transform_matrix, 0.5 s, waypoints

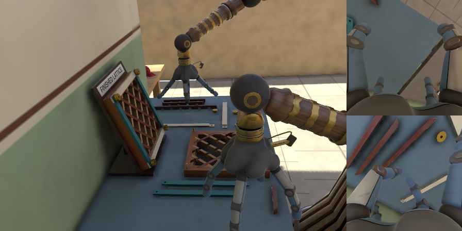R 723 -331 81, -1 0 -100, -3 100 0, 20, tips 0 -20 179, 144 0 160, 0 20 179, -144 0 159. L 479 561 169, 0 0 -100, -94 34 0, 195, tips 0 110 179, 110 0 179, 0 -110 179, -110 0 179. Base. Camera 527 1216 713, 16 -89 -42, -99 -14 -9
right matrix: -1.000 -0.031 -0.006 0.723 -0.031 1.000 0.004 -0.331 0.006 0.004 -1.000 0.081; gripper: 0.020; thumb: 0.000 -0.020 0.179; index: 0.144 0.000 0.160; middle: 0.000 0.020 0.179; ring: -0.144 0.000 0.159
left matrix: -0.339 -0.941 -0.002 0.479 -0.941 0.339 0.003 0.561 -0.002 0.003 -1.000 0.169; gripper: 0.195; thumb: 0.000 0.110 0.179; index: 0.110 0.000 0.179; middle: 0.000 -0.110 0.179; ring: -0.110 0.000 0.179
base: 0.000 0.000 0.000

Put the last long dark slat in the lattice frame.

right matrix: -1.000 0.009 -0.004 0.745 0.009 1.000 0.003 -0.378 0.004 0.003 -1.000 0.044; gripper: 0.021; index: 0.147 0.000 0.157; ring: -0.147 0.000 0.156
left matrix: -0.339 -0.941 -0.002 0.479 -0.941 0.339 0.003 0.561 -0.002 0.002 -1.000 0.170
